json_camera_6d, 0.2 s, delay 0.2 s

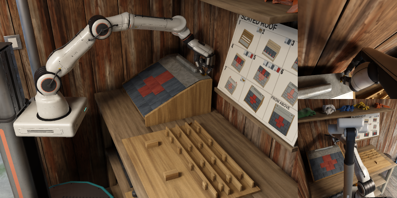R 305 -153 1760, 8 89 46, 96 7 -29, 0, tips 20 56 175, 23 84 177, 9 62 103, -14 57 91, -30 56 82. Base. Camera 928, -4 -89 -46
{"arm": {"position": [0.305, -0.153, 1.760], "rotation": [0.284, -0.457, 0.843, 0.956, 0.065, -0.287], "gripper": 0.000, "thumb": [0.020, 0.056, 0.175], "index": [0.023, 0.084, 0.177], "middle": [0.009, 0.062, 0.103], "ring": [-0.014, 0.057, 0.091], "little": [-0.030, 0.056, 0.082]}, "base": [0.000, 0.000, 0.000]}

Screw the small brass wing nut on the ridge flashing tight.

{"arm": {"position": [0.303, -0.164, 1.756], "rotation": [0.110, -0.468, 0.877, 0.991, -0.017, -0.133], "gripper": 0.004, "thumb": [0.021, 0.049, 0.177], "index": [0.023, 0.084, 0.178], "middle": [0.008, 0.062, 0.106], "ring": [-0.014, 0.057, 0.094], "little": [-0.030, 0.056, 0.084]}, "base": [0.000, 0.000, 0.001]}
